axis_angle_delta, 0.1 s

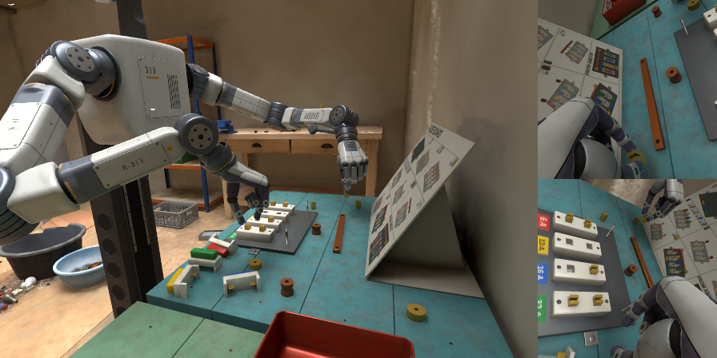R 450 -144 897, 0 2 -100, 57 82 1, 13, tips 15 27 124, 15 66 126, 6 44 74, -10 41 66, -22 40 59. L 616 169 885, 1 0 -100, -38 93 0, 3, tips 15 -34 124, 16 -58 125, 6 -44 68, -10 -40 60, -21 -40 54. Base. Camera 734 -684 1138, -38 89 -25, 92 38 -5

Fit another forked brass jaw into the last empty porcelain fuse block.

right position: 0.1 -3.0 -0.1; rotation: -0.11 0.03 -0.99 7.9; gripper: 1.2; thumb: 0.0 0.0 0.0; index: 0.0 0.0 0.0; middle: 0.0 0.0 0.0; ring: 0.0 0.0 0.0; little: 0.1 -0.1 0.1
left position: -4.9 -3.7 0.6; rotation: -0.03 0.07 -1.00 6.0; gripper: 0.0; thumb: 0.1 -0.9 -0.2; index: 0.2 1.0 -0.3; middle: 0.0 0.0 -0.3; ring: 0.0 -0.1 -0.3; little: 0.0 0.0 -0.2
base: 0.0 0.0 0.0
